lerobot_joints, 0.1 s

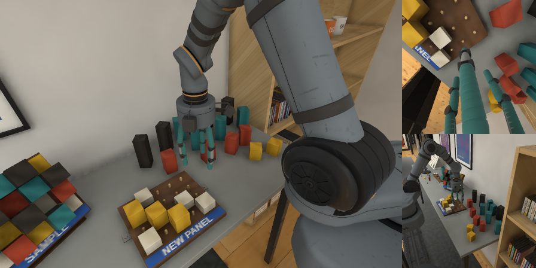R joints -58 61 27 115 -10 43 -111, 478 116 130, 1 1 -100, 99 11 1, 72. Torso joints 832. Base. Camera 89 398 557, 65 -49 -57, -63 -77 -5
{"j1.pos": -57.7, "j2.pos": 61.0, "j3.pos": 27.4, "j4.pos": 115.1, "j5.pos": -10.4, "j6.pos": 43.3, "j7.pos": -111.3, "grip.pos": 56, "t1.pos": 832.1, "forward.pos": 0.0, "left.pos": 0.0, "turn_left.pos": 0.0}

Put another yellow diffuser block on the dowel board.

{"j1.pos": -53.0, "j2.pos": 64.1, "j3.pos": 27.0, "j4.pos": 117.6, "j5.pos": -10.5, "j6.pos": 41.2, "j7.pos": -115.9, "grip.pos": 56, "t1.pos": 832.1, "forward.pos": -0.1, "left.pos": 0.0, "turn_left.pos": 0.0}
